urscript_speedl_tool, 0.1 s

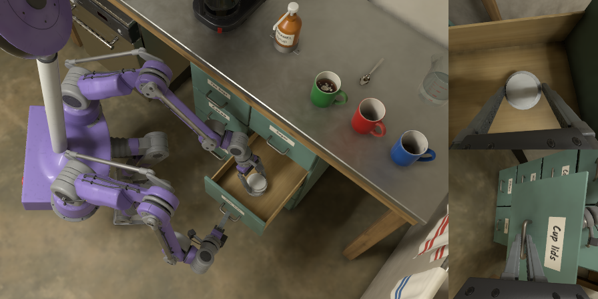R 21 1769 476, 36 47 81, 31 -88 37, 10. L 139 1780 616, 34 90 -29, -66 0 -76, 80. Camera 1827, 1 92 39, 100 -1 0

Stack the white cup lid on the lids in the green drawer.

speedl(in_tool([0.000, 0.000, 0.000, 0.00, 0.00, 0.00]), a=5) # right
rq_move(254) # right
speedl(in_tool([0.044, 0.000, -0.090, 0.00, 0.00, 0.00]), a=5) # left
rq_move(1) # left
